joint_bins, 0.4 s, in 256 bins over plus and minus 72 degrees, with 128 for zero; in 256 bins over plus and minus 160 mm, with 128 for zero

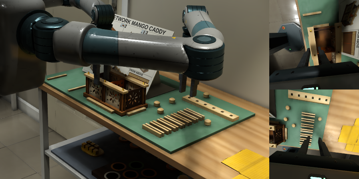R joints 94 67 -88 117 -86 94 50, 514 -386 165, 0 0 -100, -1 -100 0, 38. L joints 91 13 -93 121 89 -87 19, 422 -29 111, 0 0 -100, 100 0 0, 36. Torso joints 667. Camera -596 -1293 747, 64 67 -38, 74 -67 5

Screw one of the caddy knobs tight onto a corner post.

128 128 128 128 128 128 128 76 131 129 131 129 132 127 129 71 128
